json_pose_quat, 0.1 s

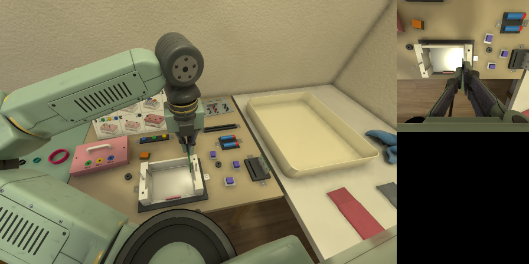R 488 -77 188, 0 -1 -100, -14 -99 1, 3. Base. Camera 230 -25 546, 63 -21 -75, -31 -95 0
{"arm": {"position": [0.488, -0.077, 0.188], "rotation": [0.004, 0.998, -0.070, 0.000], "gripper": 0.003}, "base": [0.000, 0.000, 0.000]}

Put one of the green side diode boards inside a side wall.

{"arm": {"position": [0.499, -0.011, 0.185], "rotation": [0.000, 0.998, -0.070, 0.000], "gripper": 0.000}}
